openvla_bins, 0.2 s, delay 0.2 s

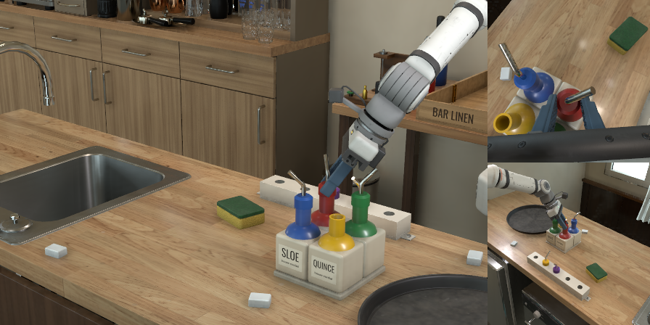R 154 41 1478, -55 76 35, 13 -34 93, 31. Base. Camera 693, -1 -94 -34

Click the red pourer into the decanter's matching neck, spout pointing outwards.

128 132 130 128 128 128 0 128 128 128
